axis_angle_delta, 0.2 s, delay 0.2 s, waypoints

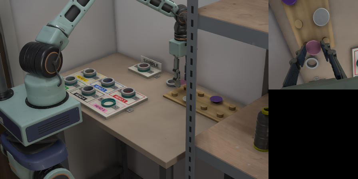R 608 -78 66, 1 -1 -100, -100 -4 0, 48. Base. Camera -537 -1224 876, 54 70 -47, 77 -63 -5

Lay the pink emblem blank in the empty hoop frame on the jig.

position: -8.8 3.8 0.8; rotation: 0.97 -0.23 0.11 0.4; gripper: 4.8
base: 0.0 0.0 0.0
